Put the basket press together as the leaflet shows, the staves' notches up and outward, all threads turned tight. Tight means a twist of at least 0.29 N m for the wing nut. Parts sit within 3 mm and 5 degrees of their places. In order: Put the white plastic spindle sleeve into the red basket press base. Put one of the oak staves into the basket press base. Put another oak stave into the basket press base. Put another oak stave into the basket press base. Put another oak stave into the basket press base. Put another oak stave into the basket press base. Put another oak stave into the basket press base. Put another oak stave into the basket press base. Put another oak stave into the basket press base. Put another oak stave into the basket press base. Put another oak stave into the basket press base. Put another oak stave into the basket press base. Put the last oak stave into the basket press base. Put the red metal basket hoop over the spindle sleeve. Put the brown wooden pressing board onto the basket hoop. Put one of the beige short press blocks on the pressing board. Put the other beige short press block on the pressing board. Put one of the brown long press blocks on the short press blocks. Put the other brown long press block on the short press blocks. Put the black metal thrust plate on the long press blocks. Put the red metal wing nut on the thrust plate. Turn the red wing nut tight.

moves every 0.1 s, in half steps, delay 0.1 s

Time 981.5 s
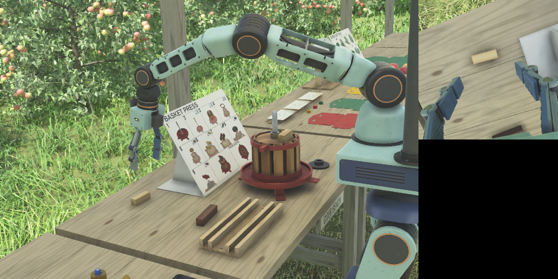C518 R438641635485598512558499582096e525541588

R475586512
R491556509
R498526505
R501510502
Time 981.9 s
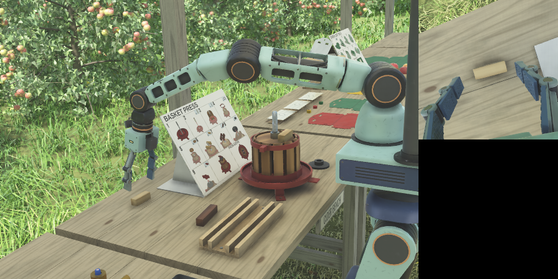C518 R434657636484598512558500581096e520557593

hold
hold
R501510502
R500522504500498500500
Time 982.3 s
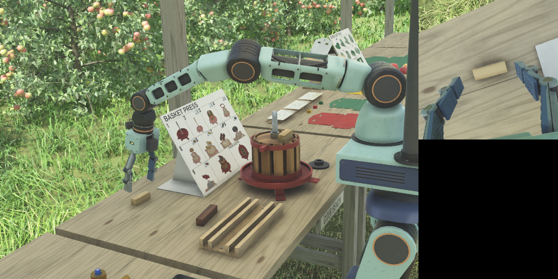C518 R434657636483598512558500581096e520557593

R500536504
R499544503500498500500
R501540502
R501528502
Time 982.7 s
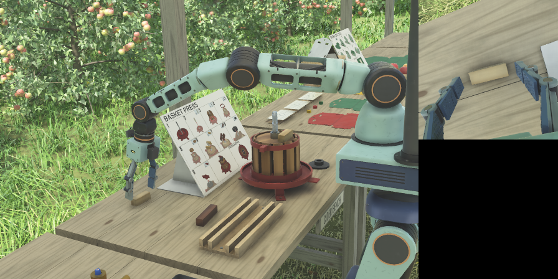C518 R434666637483598511557500582096e519562594

R500512500
hold
hold
R499500498500500500460
R500500500500500500460
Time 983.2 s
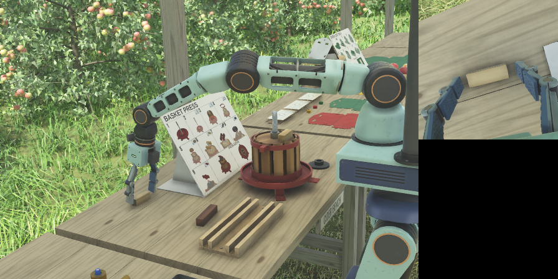C518 R434668637483598512557500582096e519565595

R500500500500500500460
R500500500500500500460
R500500500500500500460
R500500500500500500490
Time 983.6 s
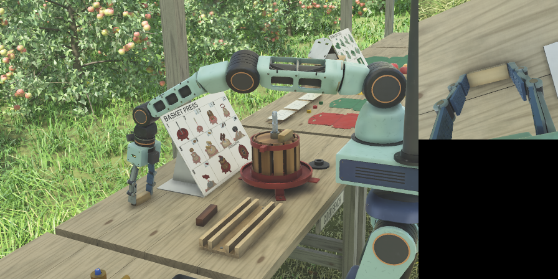C518 R434668637483598512557500582070e519565595

R500502500500500500490
R500502500500500500490
hold
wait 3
R504482500
